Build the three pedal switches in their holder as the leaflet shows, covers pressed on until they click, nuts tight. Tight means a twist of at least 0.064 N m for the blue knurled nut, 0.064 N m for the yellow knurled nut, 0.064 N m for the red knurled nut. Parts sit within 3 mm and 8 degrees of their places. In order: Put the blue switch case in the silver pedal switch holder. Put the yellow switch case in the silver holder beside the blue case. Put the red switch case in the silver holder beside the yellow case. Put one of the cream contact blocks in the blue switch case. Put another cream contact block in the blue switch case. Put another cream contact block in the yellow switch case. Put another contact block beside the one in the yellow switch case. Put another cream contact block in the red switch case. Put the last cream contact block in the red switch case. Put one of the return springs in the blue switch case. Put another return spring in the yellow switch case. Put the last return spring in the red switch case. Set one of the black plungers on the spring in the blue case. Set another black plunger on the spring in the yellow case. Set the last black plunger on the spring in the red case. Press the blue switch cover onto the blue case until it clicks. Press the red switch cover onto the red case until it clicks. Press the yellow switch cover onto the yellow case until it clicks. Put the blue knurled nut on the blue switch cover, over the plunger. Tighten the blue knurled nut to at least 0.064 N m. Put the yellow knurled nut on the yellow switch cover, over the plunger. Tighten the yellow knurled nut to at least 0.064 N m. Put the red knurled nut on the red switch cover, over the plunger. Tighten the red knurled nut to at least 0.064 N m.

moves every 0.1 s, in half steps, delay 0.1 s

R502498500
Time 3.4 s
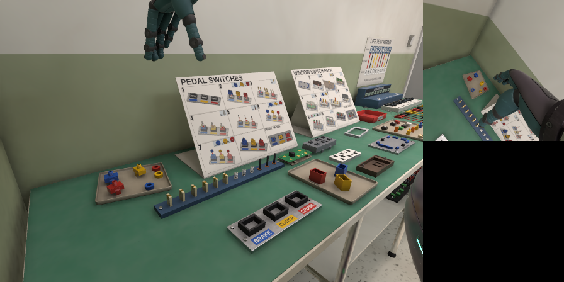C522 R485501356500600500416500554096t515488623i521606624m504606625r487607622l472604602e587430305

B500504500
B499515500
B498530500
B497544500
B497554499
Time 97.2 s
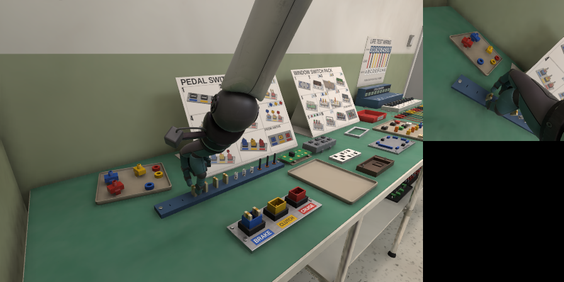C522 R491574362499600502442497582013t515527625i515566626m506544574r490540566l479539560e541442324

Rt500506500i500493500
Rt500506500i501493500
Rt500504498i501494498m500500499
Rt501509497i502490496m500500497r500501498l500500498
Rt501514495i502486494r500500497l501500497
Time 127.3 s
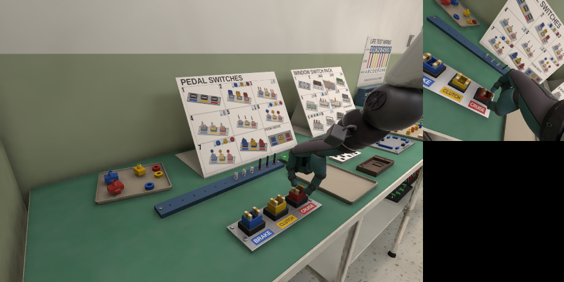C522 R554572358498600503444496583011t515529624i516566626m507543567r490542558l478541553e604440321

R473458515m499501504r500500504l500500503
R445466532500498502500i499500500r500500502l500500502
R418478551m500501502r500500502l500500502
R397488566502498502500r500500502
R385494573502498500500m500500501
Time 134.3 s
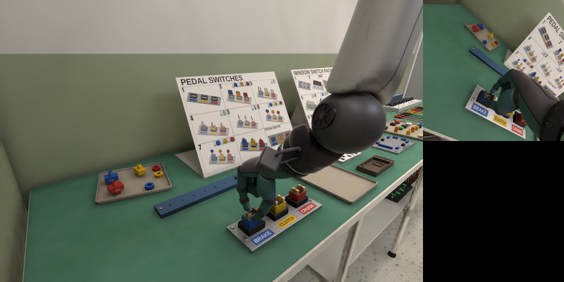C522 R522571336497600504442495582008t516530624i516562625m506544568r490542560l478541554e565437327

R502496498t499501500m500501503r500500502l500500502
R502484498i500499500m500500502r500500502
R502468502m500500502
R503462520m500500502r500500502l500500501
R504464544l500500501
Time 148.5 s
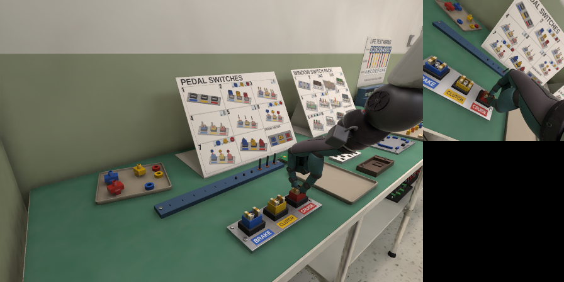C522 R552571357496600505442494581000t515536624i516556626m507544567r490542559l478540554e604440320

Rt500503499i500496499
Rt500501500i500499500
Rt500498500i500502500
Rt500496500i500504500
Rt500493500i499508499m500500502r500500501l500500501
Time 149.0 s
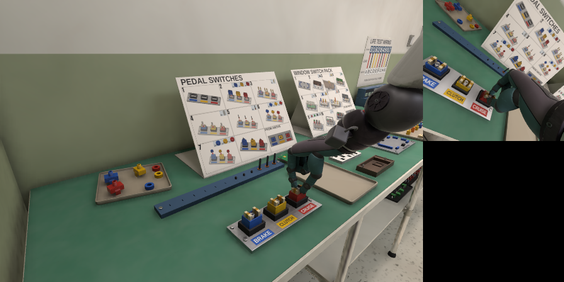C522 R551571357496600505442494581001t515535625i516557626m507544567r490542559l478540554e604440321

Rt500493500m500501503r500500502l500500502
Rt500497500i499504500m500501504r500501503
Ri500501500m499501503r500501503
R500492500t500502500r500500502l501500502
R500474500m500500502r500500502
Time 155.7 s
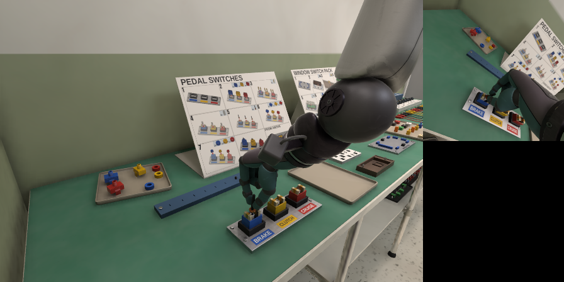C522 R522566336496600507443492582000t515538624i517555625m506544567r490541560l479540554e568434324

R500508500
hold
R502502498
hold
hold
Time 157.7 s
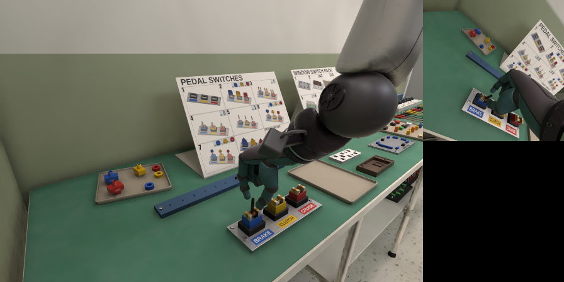C522 R522563336496600507443492582008t515531624i515563626m507544571r490540566l479538559e568432321

R518466549m500500502
R529478579m500500502
R538488605
R545494620
R547498626
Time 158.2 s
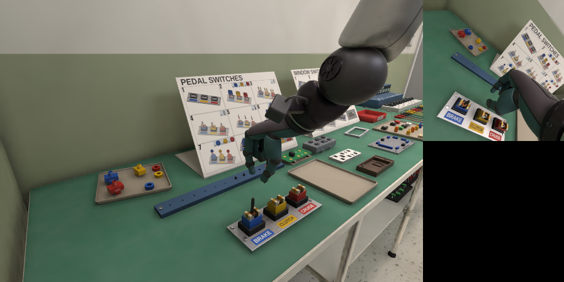C522 R527557351496600507443492582008t515531624i515563626m507543574r490540566l479539560e575425314

R549498626
R547498626
R547498626
R547502624
R545508620
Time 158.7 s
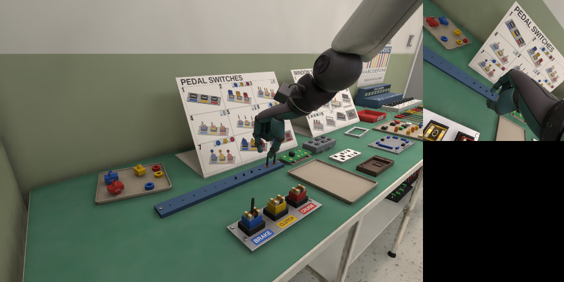C522 R537557378496600506443492582008t515531624i515563626m507543574r490540566l479539560e588432320

R540524607
R531544587
R520568557
R511578532
R504574510
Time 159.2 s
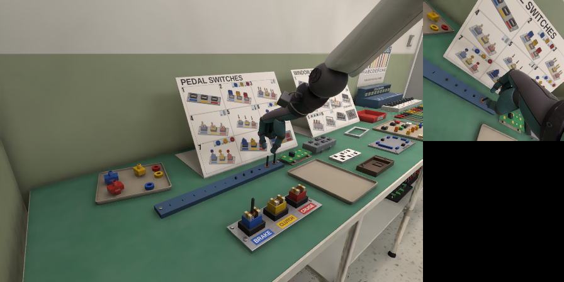C522 R544566398496600506443493582008t515531624i515563626m507543574r490540566l479539560e598447329

R502554502
R502530498
R500512498
hold
hold
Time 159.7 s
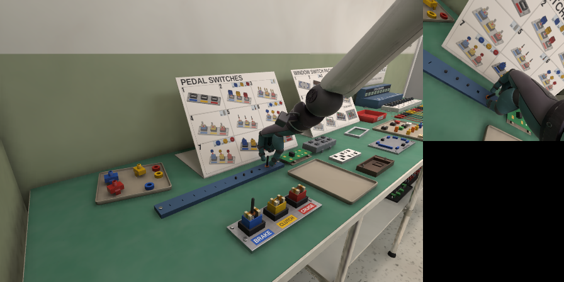C522 R544575399496600507443492582008t515531624i515563626m507543574r490540566l479539560e599456334

hold
Rt500502500i500496500
Rt500504500i500495500
Ri500495500
Rt500504500i501494500
Rt500503500i501494500
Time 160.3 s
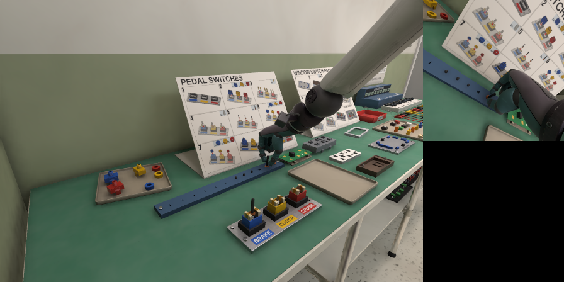C522 R544575399496600507443492582002t515534624i516559626m507543574r490540566l479539560e598456334

Rt500503500i501494500
Rt500503500i501495499
Rt500501500
R502496498t501504499i501494498m500500498r500500498l500500498
R502482496m500500497r500500497
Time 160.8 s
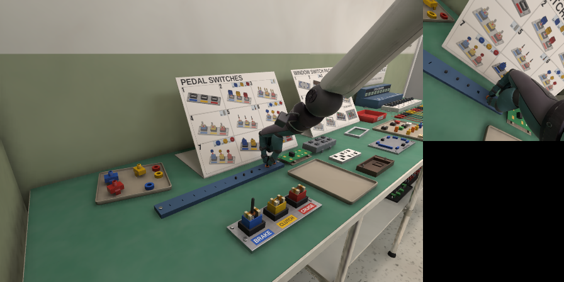C522 R544575399496600507443492582000t515536625i517554626m507543574r490540566l479539560e598456334

R500462494t500507498i500494498m500500497l500500497
R497444480m500500497r500500497
R494436460i501494498m500500497r500500497l501501498
R491446428t501506498m500500497l501501498
R488460400r500501498l500501498
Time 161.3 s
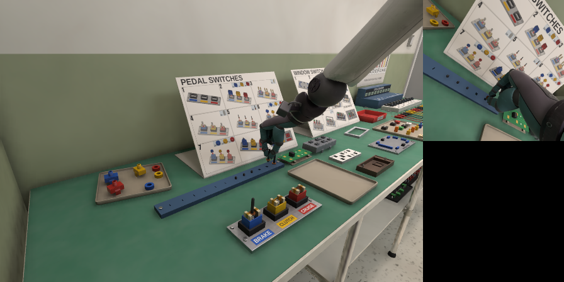C522 R544568397496600507443492582000t515536624i516553626m507544569r490540562l479540556e598449330

R485478378m500500498e486444460
R483490371l500500499e485452465
R483498367r499501499e479460471
R483500367e471464475
R483500371e469468481
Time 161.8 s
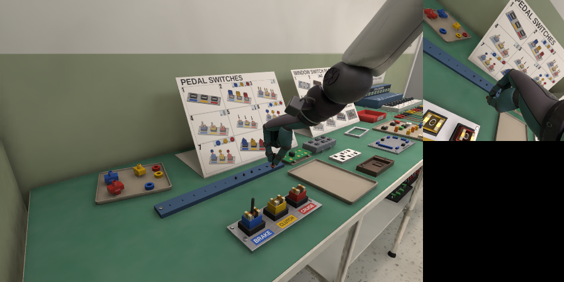C522 R540563373496600507443492582000t515537624i517553626m507544567r490541560l479540554e594436322

R485500380e471476487
R488502402e476486495
R491506426e480496501
R494506456e488500502
R497504478e494502502
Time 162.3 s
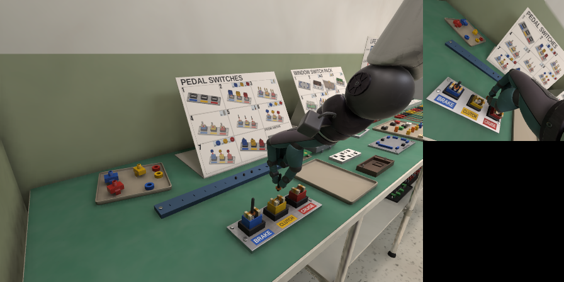C522 R537563349496600507443492582000t515537624i517553626m507544566r490541559l478540554e589432319

Re498500500
hold
hold
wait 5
R498500500
R496502500
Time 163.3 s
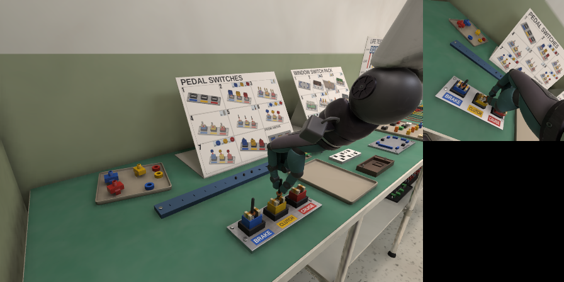C522 R537564346496600507443492582000t515537624i517553626m507544566r490541559l478540554e588432319

R496506500
R498510498t502506498l500500499
R500512498
R500512498
R500510498
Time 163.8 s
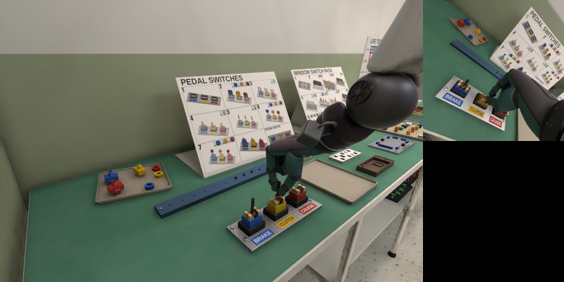C522 R536565347496600507443492582000t516537624i517553626m507544566r490541559l478540553e587433321

R500510498
R502510498
R502510498
hold
hold
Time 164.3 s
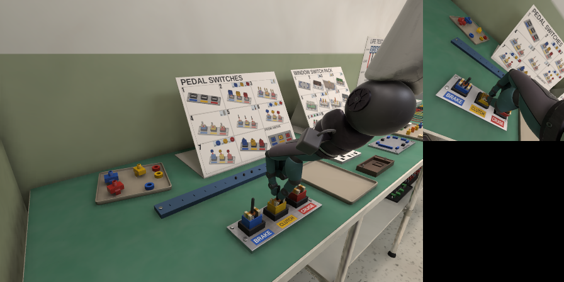C522 R536568346496600507443492582000t516537624i517553626m507544566r490542559l478540553e587436323

hold
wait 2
Rt500503499i500497499
Rt500501500i500499500
Rt500498500i500502500
Rt500496500i500504500
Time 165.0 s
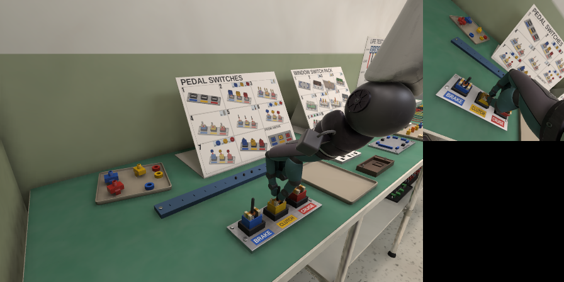C522 R536568347496600507443492582000t515536624i516554626m507544566r490542559l478540553e587436324

Rt500493500i499510499m500500502r500500501l500500501
Rt500493500m500500504r500500502l501499503
Rt500498500i499506499m500500505r500500503l501498503
Rm499500505r500501503l501498503
R500488500r500500502l501499502
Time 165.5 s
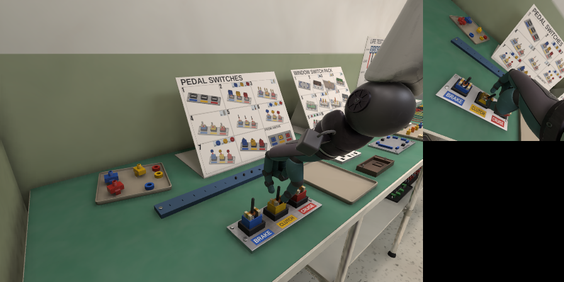C522 R536568347496600507443492582009t515529624i516563625m507543570r490541561l478539556e587436324

R500468498r500500502
R500452502m500500502r500500502l500500501
R502446508r500500502l500500501
R507454530
R516466561r500499501l500501501
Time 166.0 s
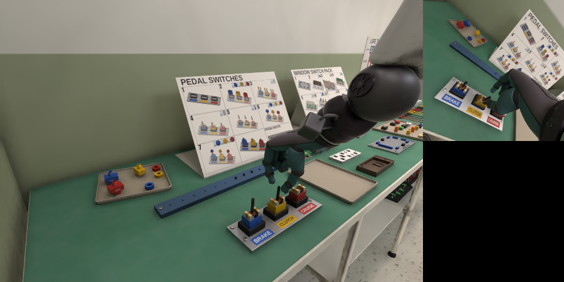C522 R536562347496600507443492582008t515531624i516563625m506543574r490542564l479538558e587430317

R524480593500498502500
R531490617r500499501l500501501
R535496629
R535498635
R535500635
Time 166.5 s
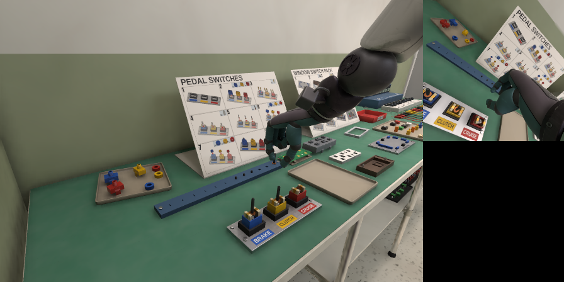C522 R541557367495600507442492581008t515531624i516563625m506543574r490540566l478539559e595431316

R535500635
R533508629
R531522617
R524546593
R516570561
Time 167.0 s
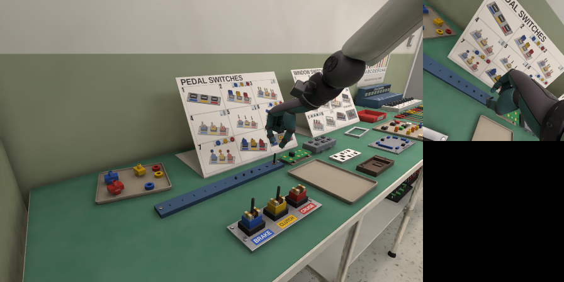C522 R548559395495600506442492581008t515531624i516563625m506543574r490540566l478539559e604444324

R509580534
R502574512
R502554502
R500530498
hold
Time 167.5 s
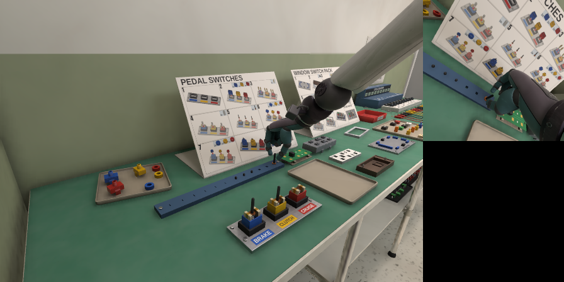C522 R550574404495600506442492581008t515531624i516563625m506543574r490540566l478539559e607459332

hold
hold
Rt500504500i500498500
hold
Ri500497500
Rt500503500i500497500
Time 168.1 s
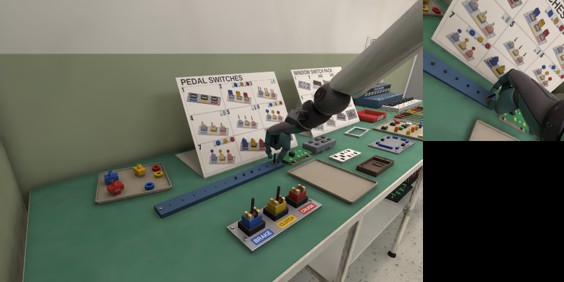C522 R550575404495600507442491581005t515533624i516562625m506543574r490540566l478539559e607460333

Rt500503500
Rt499503500i500497500
Rt499503500i500497500
Rt499503500
Rt500503500i500497500
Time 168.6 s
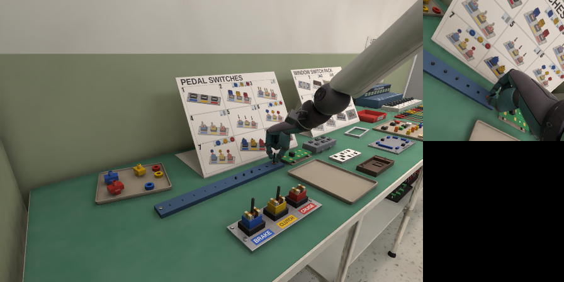C522 R550575404495600507442491581000t515537624i516558625m506543574r490540566l478539559e607460333

Rt500504500i500496500
Rt500501500i500499500
Rt501504498i501497498m500500498r500500498l501500499
R500498498i501497498m500500497r500500497l501500497
R500482498t501507498i501494498
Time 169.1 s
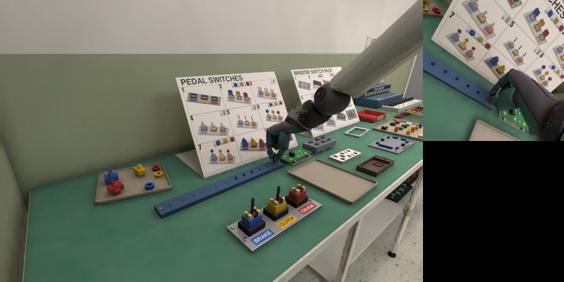C522 R550575404495600507442491581000t515539625i516557625m506543574r490540566l478539559e607460332

R500464496m500500497r500500497
R501446484m500500497r500500497l500500498
R501440466m500500497
R502446438m500500497r500501498l500501498
R501458412
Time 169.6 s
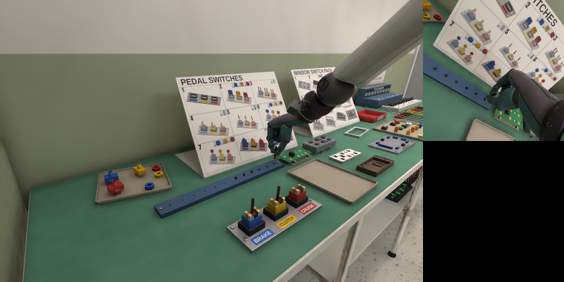C522 R551568402495600507442491581000t515540624i516556625m506544569r490540561l479539555e607454329

R502476390
R503488380m500500499r500501499
R503496376
R503500376m500500499l500500499
R501502382r500500499
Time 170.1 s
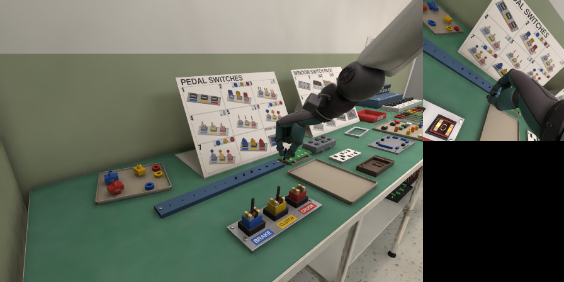C522 R551562380495600507442491581000t515540624i516556625m506544567r490542560l478540554e606441320

R502502394e499474474
R501502416e501482482
R502504438e502490490
R501504462e500496496
hold
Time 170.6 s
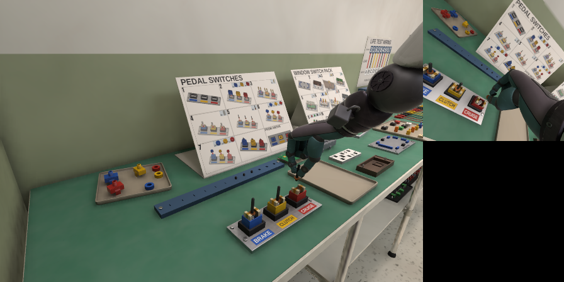C522 R551563359495600507442491581000t515540624i516556625m506544567r490542559l478540553e606435315

hold
hold
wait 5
R500500498500502500500
R500502496
R500504494
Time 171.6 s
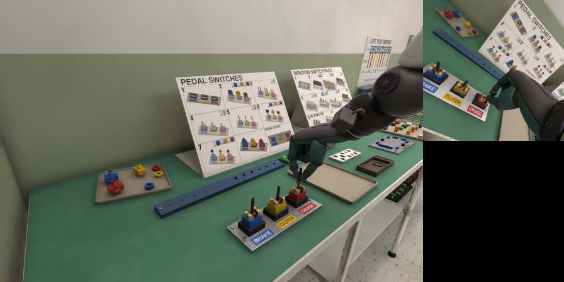C522 R551563357495600507442491581000t515540624i516556625m506544567r490542559l478540553e606435314

R500508496
R500510496
R500512498
R500510498
R500510500
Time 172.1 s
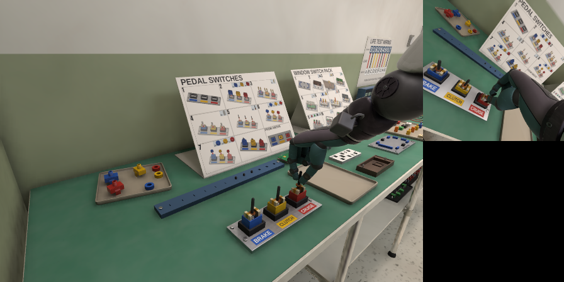C522 R551565356495600507443492582000t515540624i516556625m506544567r490542559l478540553e605436316

R500510500
R500512500
R500510498
hold
hold
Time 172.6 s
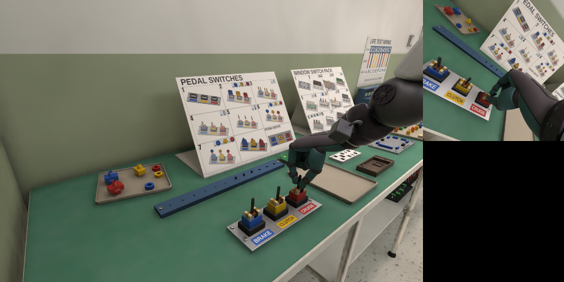C522 R551568356495600507443492582000t515540624i516556625m506544567r490542559l478540553e606438318

hold
Rt500504499i500497499
Rt500501500i500499500
Rt500498500i500502500
Rt500496500i499504500
Rt500489500i499510500m500500502r500500501l500500501
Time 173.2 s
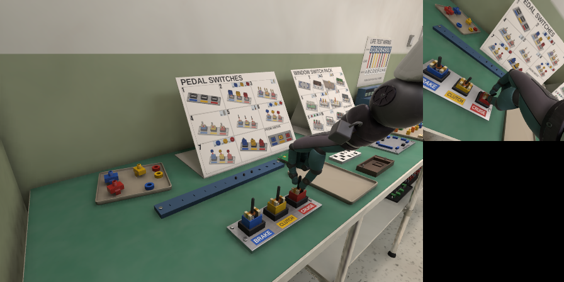C522 R551568356495600507443491582000t515538625i516557625m506544567r490542559l478540553e606439318

Rt500483500i499516500r500500503l500499503
Rt500487500i499511500m500501504r500500504l501499504
Rl501499504
Rm500500502r500500502
Rm500500502r500500502l500500502
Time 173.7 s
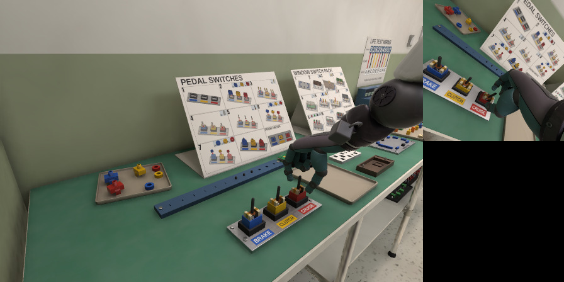C522 R551568356495600507443492582020t515523624i515572625m506544571r490541563l479539558e606439318

R500490498m500500502
R500470498m500500502r500500502
R498452500m500500502r500499501
R492444500r500499501
R476448503r500499501
R446460508498502498500m500500501
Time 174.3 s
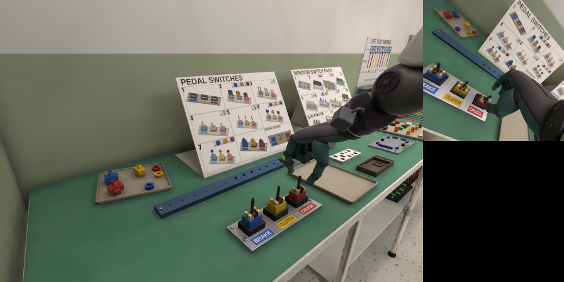C522 R551562357495600507443491582021t515522624i515572625m507544573r490541565l478539559e604433313

R417474515
R389486520498504498500e381482529
R375494525e371492529
R369498525500506498500e363496523
R369498525498506498500e358500514
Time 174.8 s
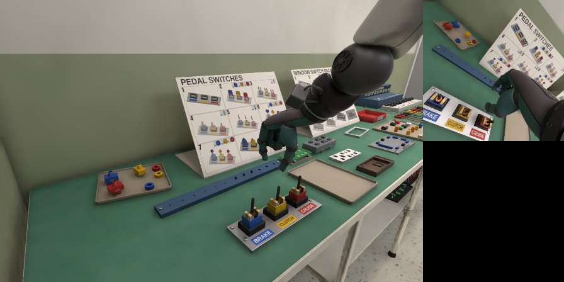C522 R533556360496600506444493583020t515522624i515572625m507544574r490540566l478539559e585427315

R367498523498506498500e358502502
R367498523
R367498523500506500500
R369498525500506498500
R369498525500506498500
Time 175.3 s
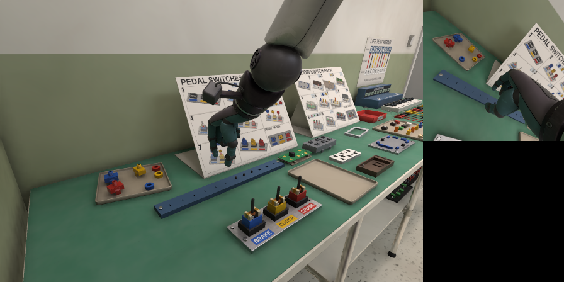C522 R505557366497600504448495585020t515522624i515572625m507544574r490540566l478539559e555428316

R369498523498504498500
R369498523498504500500
R367496523500504500500
R367496525500506500500
R365494523
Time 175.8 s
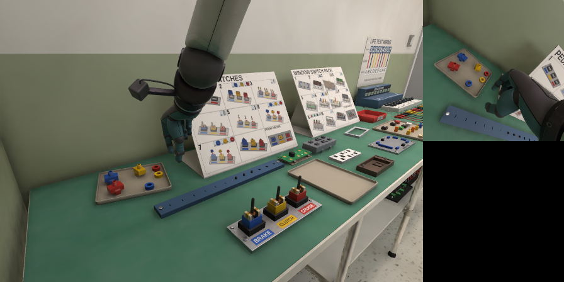C522 R477557372498600502451498587020t515522624i515572625m507544574r490540566l478539559e523435304

R365494523500504500500
R367496525500504498500
R371504525500506498500
R385518523
R407538516500504500500
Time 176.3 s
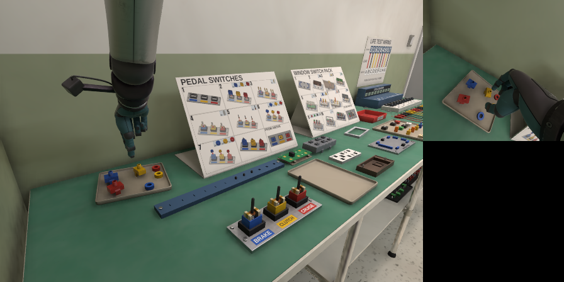C522 R448557378500600501454499589020t515522624i515572625m507544574r490540566l478539559e495459285

R436552512
R464558507
R486546505
R498528502
hold
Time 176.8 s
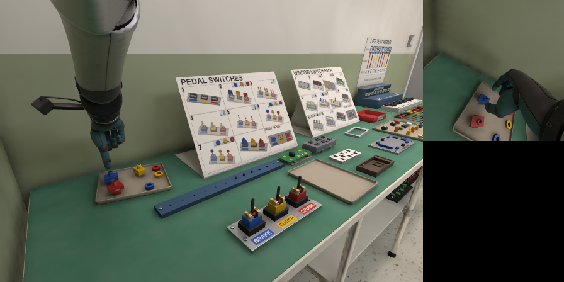C522 R434567380500600500456500590020t515522624i515572625m507544574r490540566l478539559e489477287

hold
hold
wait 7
R504498502
hold
hold
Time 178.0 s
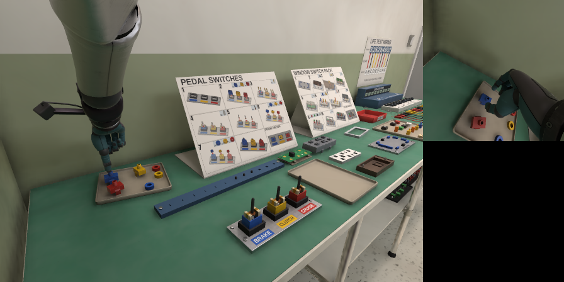C522 R434568380500600501456499590020t515522624i515572625m507544574r490540566l478539559e489478287

hold
R506516502
R508536504500502500500
R508548504
R504546502
R502528500
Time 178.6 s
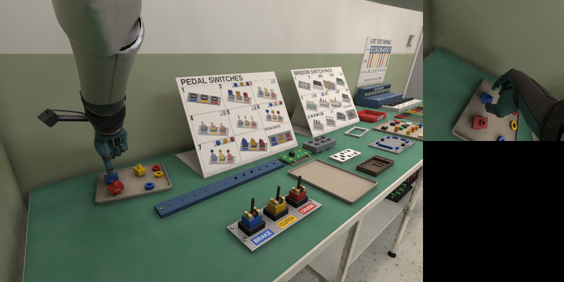C522 R434573381500600501456499590020t515522624i515572625m507544574r490540566l478539559e489481288

hold
R502502500
hold
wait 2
Rt500505500i500496500
hold
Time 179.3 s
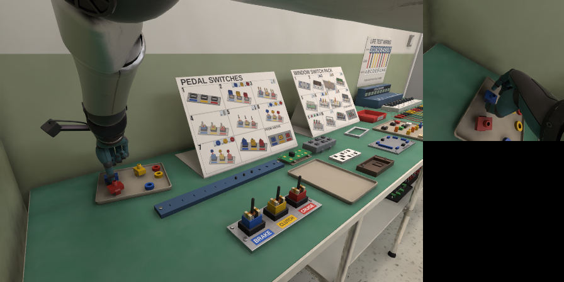C522 R434577381500600501457499590020t515522624i515572625m507544574r490540566l478539559e489484289

Rt500505500i500496500
Rt500505500i500496500
Rt500504500i500496500
Rt500504500i500496500
Rt500504500i500495500
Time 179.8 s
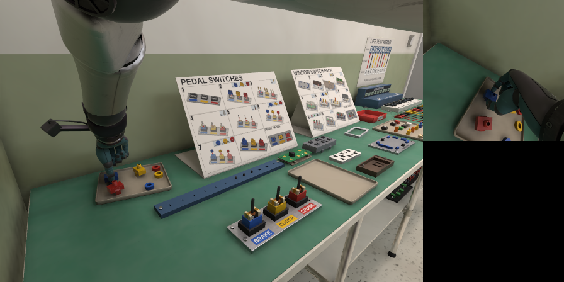C522 R434577381500600501457499590011t515529624i515566625m507544574r490540566l478539559e489484289

Rt501505499i501495499
Rt502519494i503482494m500500498r500500498l501500498
Rt504531486i506470486m500500497r500500497
R504488500t504535483i506467483l501500497e498502494
R504468500t504535483i507466483m500500497r500500497
R506440498t504534484m500500497r500500497l500500498
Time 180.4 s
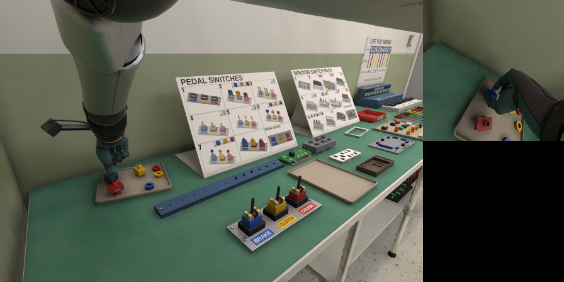C522 R434576381500600501457499590006t515533624i516563625m507544571r490540563l479539557e489484289

R512414494m500500497l500500498
R528406487500498500500m500500497r500500497l500501498
R549414476500496500500
R575438465m500500497r500501497l500501498
R596462454500494500500
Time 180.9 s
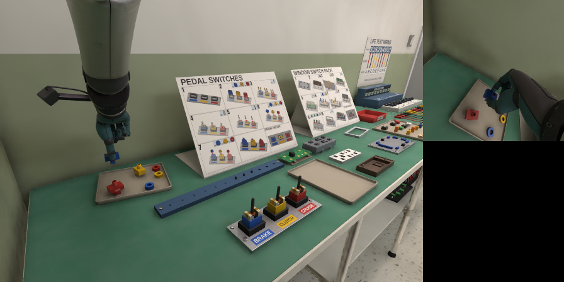C522 R440559378499600501456499590006t515533624i515563625m507544567r490540559l479540554e490470285

R612482446m500500497r500501498l500501498
R620494441498494500500
R622500439498494498500m500501498r499501498
R622500439498492498500
R620500439
